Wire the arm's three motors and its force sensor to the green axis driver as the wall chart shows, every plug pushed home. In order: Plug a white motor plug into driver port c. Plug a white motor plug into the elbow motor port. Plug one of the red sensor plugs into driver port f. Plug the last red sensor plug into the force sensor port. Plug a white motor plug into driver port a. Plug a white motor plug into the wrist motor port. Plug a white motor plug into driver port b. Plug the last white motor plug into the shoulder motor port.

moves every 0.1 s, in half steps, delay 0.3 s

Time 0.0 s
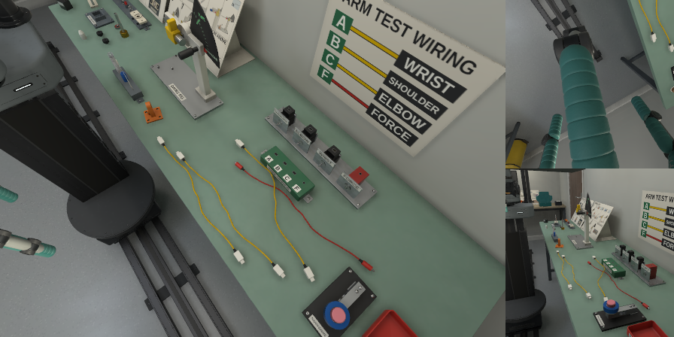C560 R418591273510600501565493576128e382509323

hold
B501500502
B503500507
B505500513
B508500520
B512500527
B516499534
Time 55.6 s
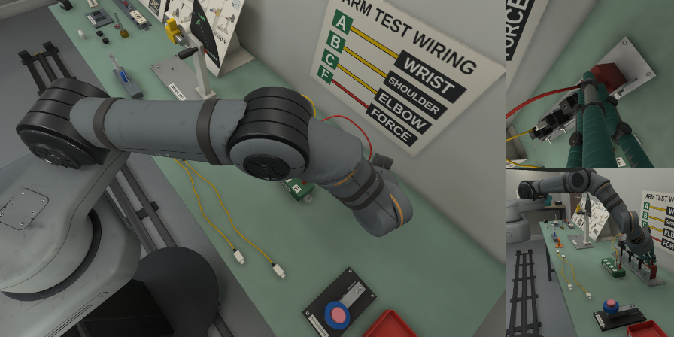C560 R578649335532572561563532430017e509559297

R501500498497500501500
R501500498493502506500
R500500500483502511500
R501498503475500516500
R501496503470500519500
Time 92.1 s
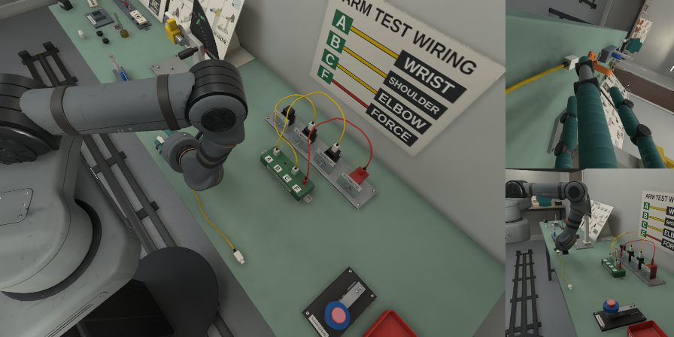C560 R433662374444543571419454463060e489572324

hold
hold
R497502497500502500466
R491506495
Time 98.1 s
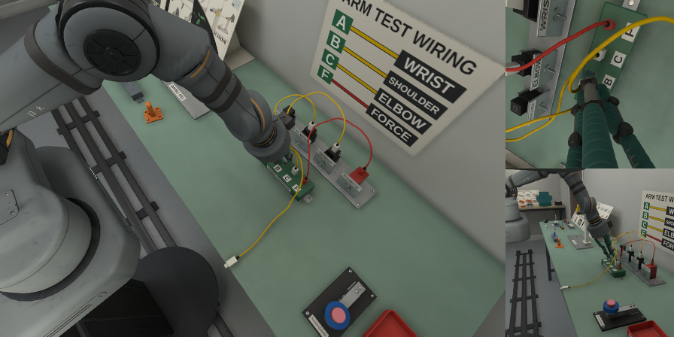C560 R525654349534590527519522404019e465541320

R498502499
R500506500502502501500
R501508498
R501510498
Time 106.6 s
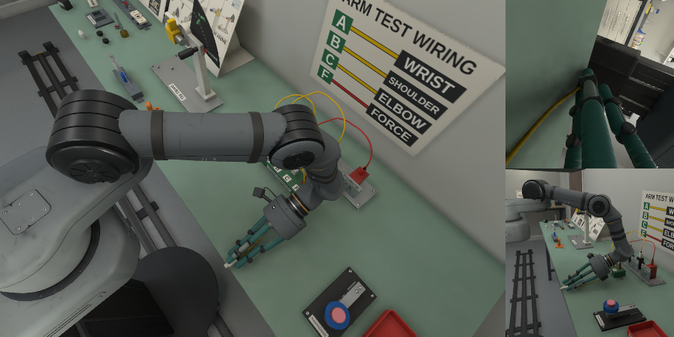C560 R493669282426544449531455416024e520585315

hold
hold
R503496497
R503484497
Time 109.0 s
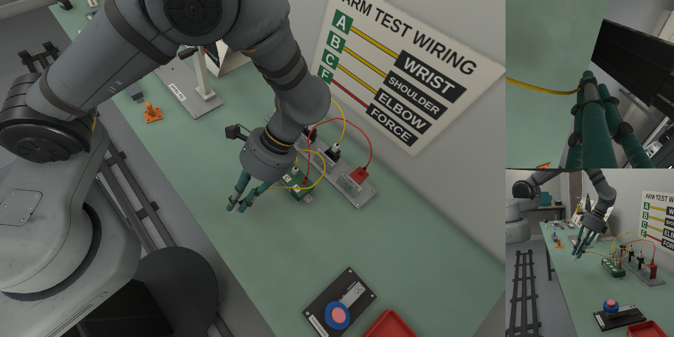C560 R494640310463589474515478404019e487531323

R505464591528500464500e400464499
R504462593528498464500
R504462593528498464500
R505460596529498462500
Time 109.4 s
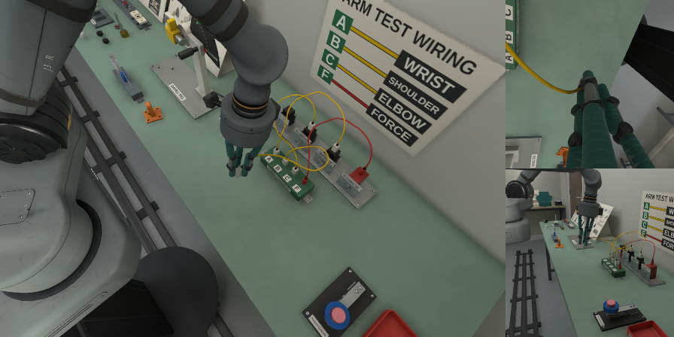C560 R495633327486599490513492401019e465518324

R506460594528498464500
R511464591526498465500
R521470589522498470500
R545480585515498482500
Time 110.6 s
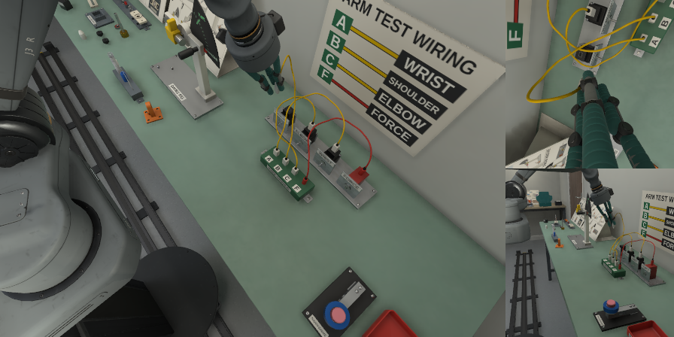C560 R519619384534590526518521404019e452518336

R511576540e525564537
R503578514
R507572494
R512554474
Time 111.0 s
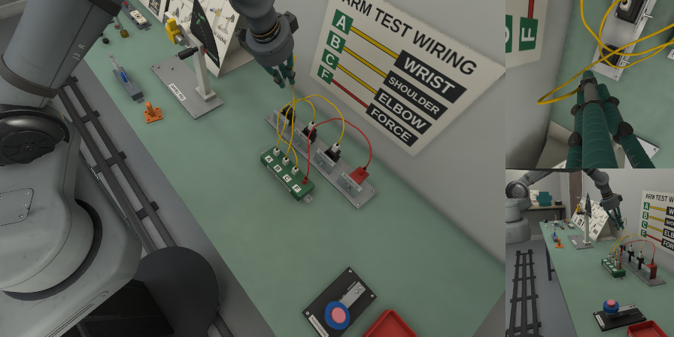C560 R527630399534590526518521404019e462530347

R515532465
R513512471
R506506483
hold
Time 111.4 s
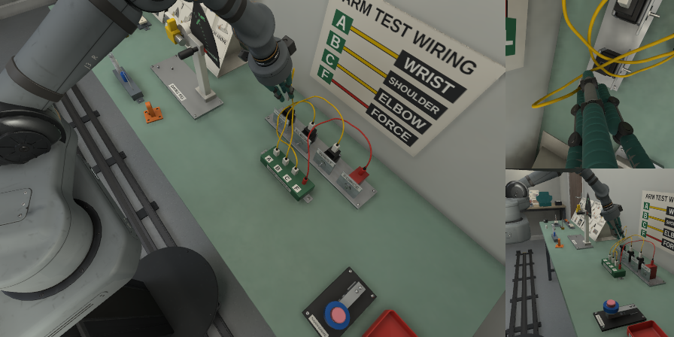C560 R529643397535590527518522404019e466538350

R501502498
hold
hold
R501504498
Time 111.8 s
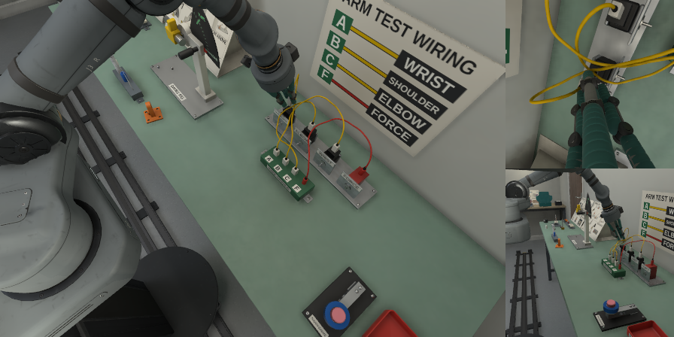C560 R530644394535590527518522404019e468538348

R501508498501500503500
R501510496
R501510496
R501510498499498502500
R498510499
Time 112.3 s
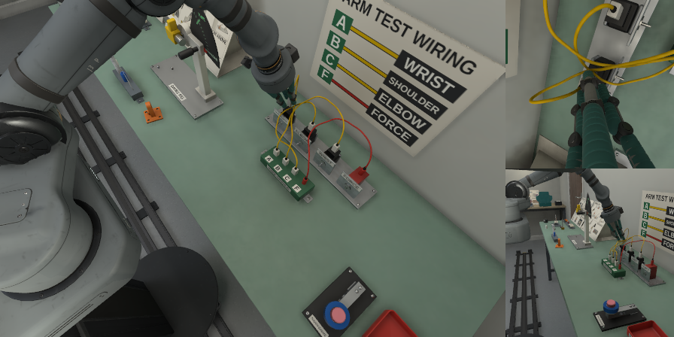C560 R530645394534590527518522404019e469539348

R500512500500500500500
R500512500
R500510500
R500510500
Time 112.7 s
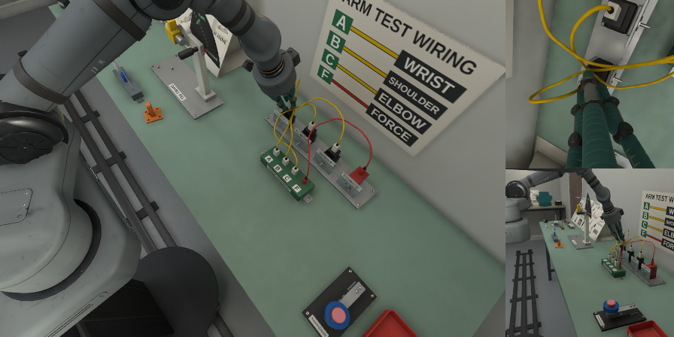C560 R530646393533591527519522404019e470540348

R500512500
R500516500
R500520500
R500522500
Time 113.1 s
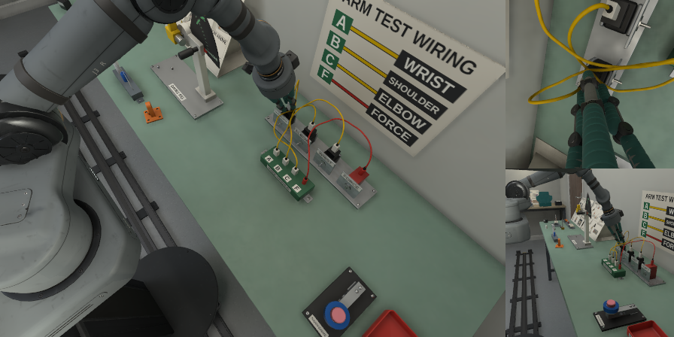C560 R530649393533590527519522404019e471541349

R498522499
R498526499
R498524499
hold
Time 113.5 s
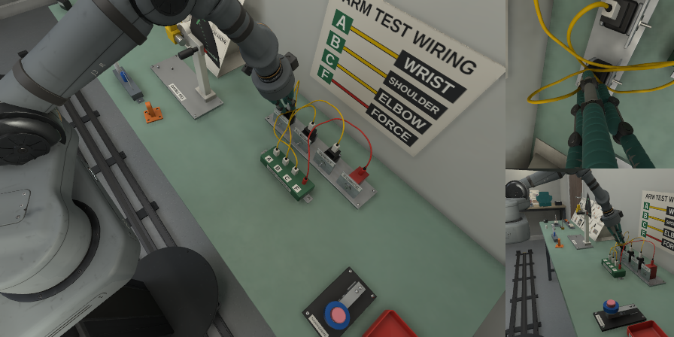C560 R530649393534590528519523404019e471542349

hold
R498518499
R500514500
R500510500
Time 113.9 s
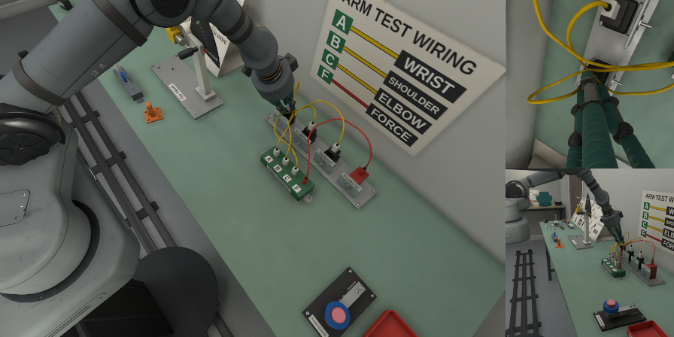C560 R530650393534590528519523404019e471543349

R500506500
R500502500
hold
R500500500
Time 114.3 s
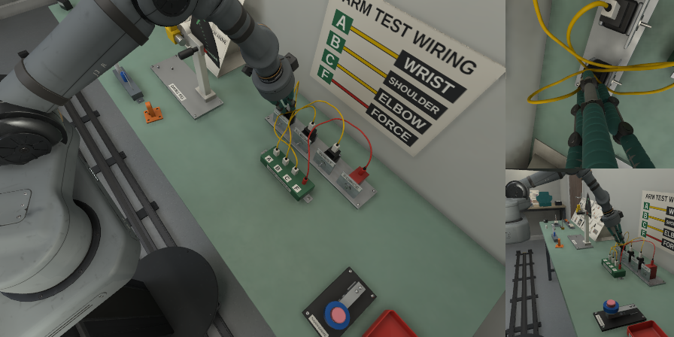C560 R530650393533590527519522404019e471542349

hold
hold
R500500500500500500510
R500500500500500500509
hold
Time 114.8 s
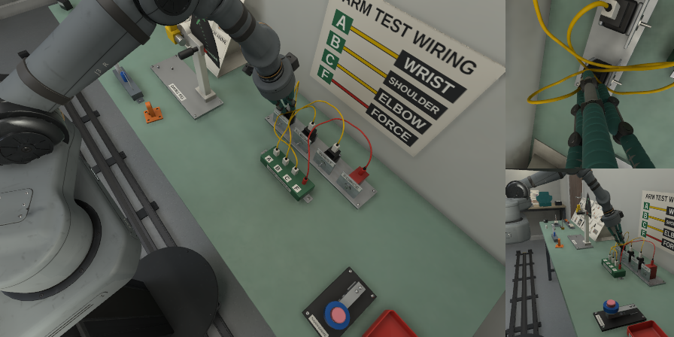C560 R530650393533591527518522404019e471542349

hold
hold
R500502500
R500500500
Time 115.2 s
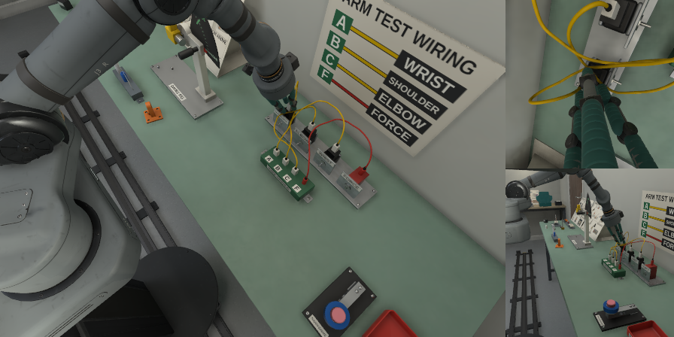C560 R530650393533591527518522404027e471542349

R498494499
R497482497
R494462493
R489446490
R485434488
R482424485
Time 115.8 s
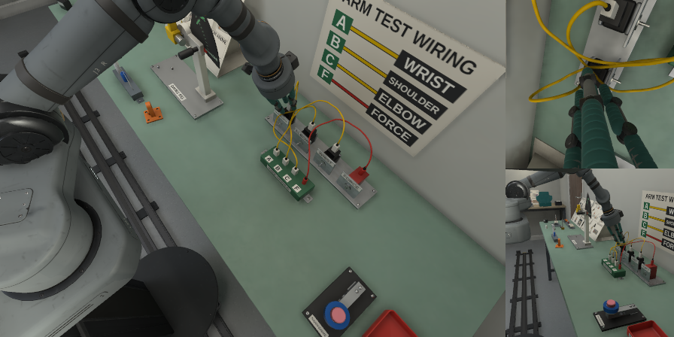C560 R530648393533591527518522404028e470540348

R479410482
R475400480
R474396478
R467402473
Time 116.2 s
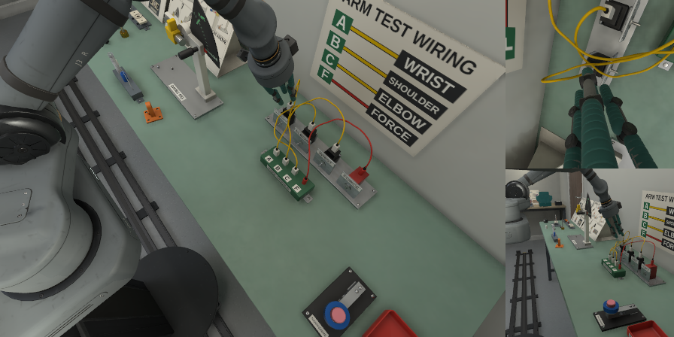C560 R527635390533590527519522404028e465530344

R457416465
R444440456e432460458
R432464447
R437482451497500501540
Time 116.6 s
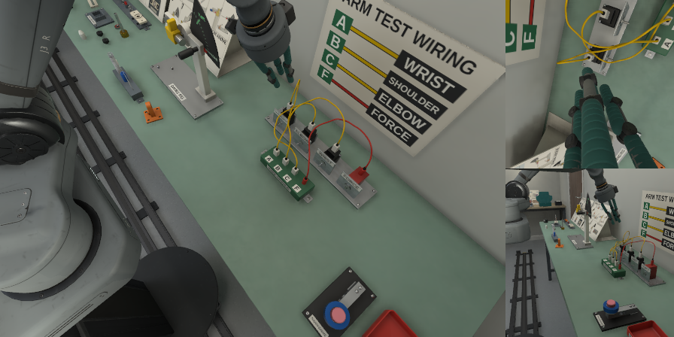C560 R521613386533590528519522404028e454517337

R461494468497500501540
R484500486499500502540
R497502497499500502536
hold
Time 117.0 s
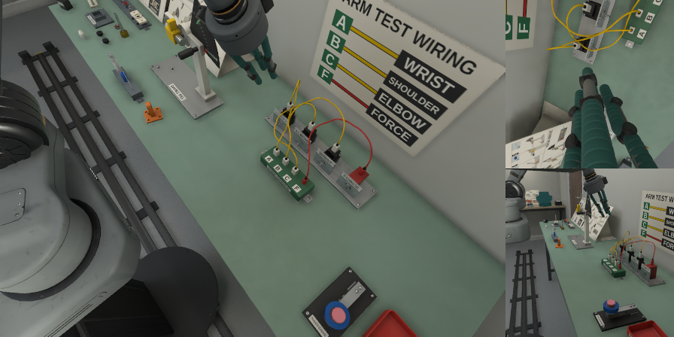C560 R508603376533590528519522404029e440509328

hold
hold
hold
hold
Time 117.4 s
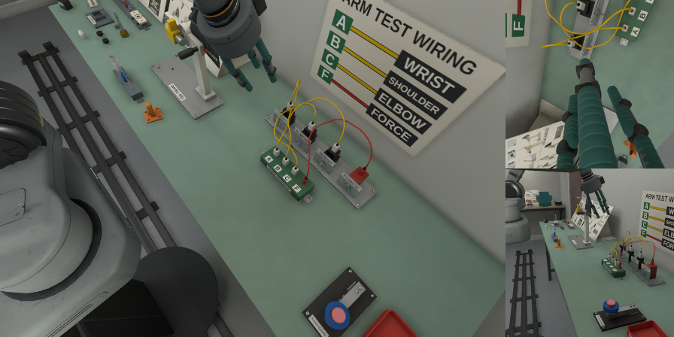C560 R506603374533590528519522404059e438508326

hold
hold
hold
hold
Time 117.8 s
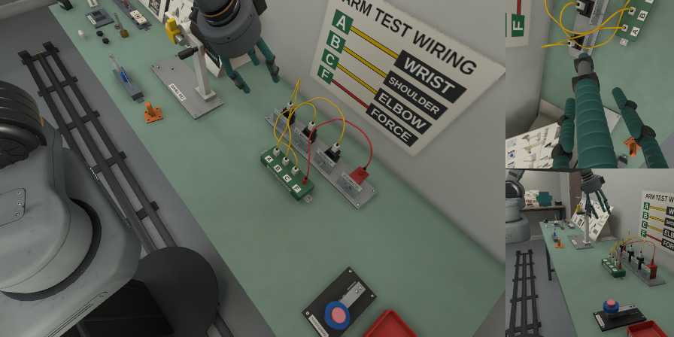C560 R506603374533590527519522404070e438508326

hold
hold
hold
hold
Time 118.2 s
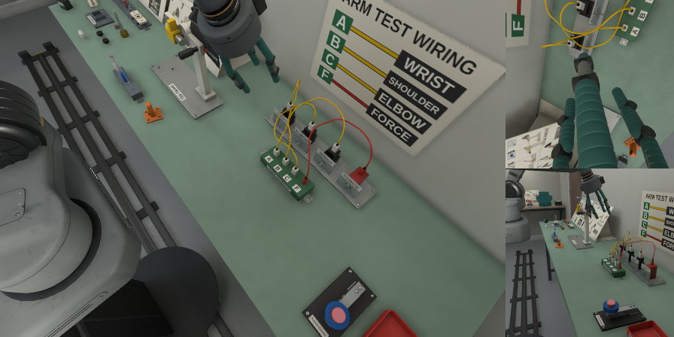C560 R506603374533590527519522404070e438508326

hold
hold
hold
hold
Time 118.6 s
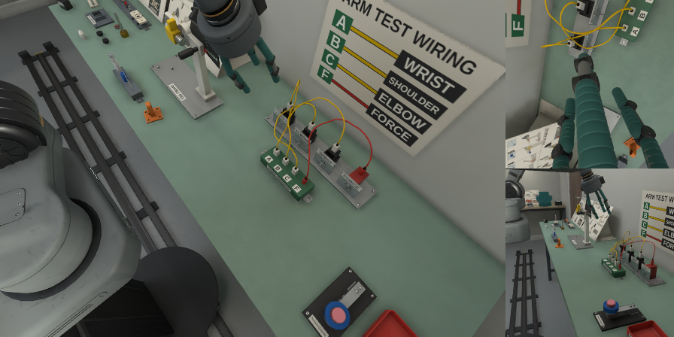C560 R506603374533590527519522404070e438508326

done
